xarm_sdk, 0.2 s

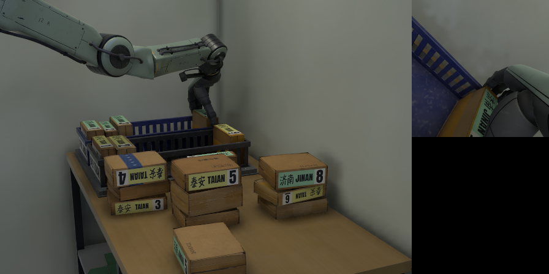R 798 281 100, 19 -1 -98, 13 99 1, 115, tips 20 -18 144, 28 134 143, 6 132 148, -16 128 145. Base. Camera -23 -1221 521, 46 84 -27, 88 -48 -1
arm.set_servo_cartesian([798.0, 280.9, 100.2, 179.3, 11.0, 172.2])
arm.set_gripper_position(850)
arm.move_thumb(20.3, -17.8, 143.6)
arm.move_index(27.9, 133.7, 143.4)
arm.move_middle(6.2, 132.0, 147.7)
arm.move_ring(-15.8, 127.9, 144.6)
base.move(0.0, 0.0, 0.0)

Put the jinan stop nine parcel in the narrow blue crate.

arm.set_servo_cartesian([799.3, 278.9, 99.1, 179.5, 11.0, 172.0])
arm.move_thumb(20.3, -18.8, 143.6)
arm.move_index(27.9, 133.7, 144.4)
arm.move_middle(6.2, 131.0, 147.7)
